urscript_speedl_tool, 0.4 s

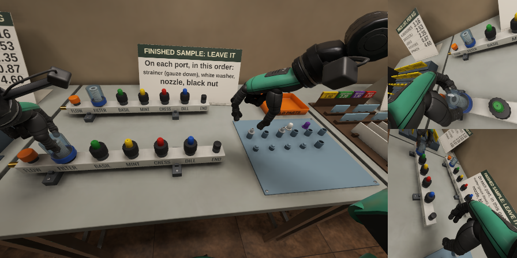R 149 233 284, 0 100 0, -80 0 59, 42, tips 15 18 124, 24 75 125, 6 75 125, -10 40 66, -21 39 59. L -328 289 241, 2 100 0, 65 -1 -76, 40, tips 17 -19 124, 24 -74 125, 5 -74 124, -10 -40 59, -21 -40 53. Base. Head -19 36. Camera 408, 3 69 72, 100 -5 0

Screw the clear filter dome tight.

speedl(in_tool([0.000, 0.000, 0.000, 0.00, 0.00, 0.00]), a=5) # right
rq_move(142) # right
set_thumb([0.000, 0.000, 0.000]) # right
set_index([0.000, 0.000, 0.000]) # right
set_middle([0.000, 0.000, 0.000]) # right
set_ring([0.000, 0.000, 0.000]) # right
set_little([0.000, 0.000, 0.000]) # right
speedl(in_tool([0.002, 0.000, -0.002, 0.00, -0.01, 1.86]), a=5) # left
rq_move(188) # left
set_thumb([0.000, 0.000, 0.000]) # left
set_index([0.000, 0.000, 0.000]) # left
set_middle([0.000, 0.000, 0.000]) # left
set_ring([0.000, -0.002, -0.003]) # left
set_little([-0.001, -0.002, -0.004]) # left
set_base([0.000, 0.000, 0.000])
set_head([0.00, 0.00])
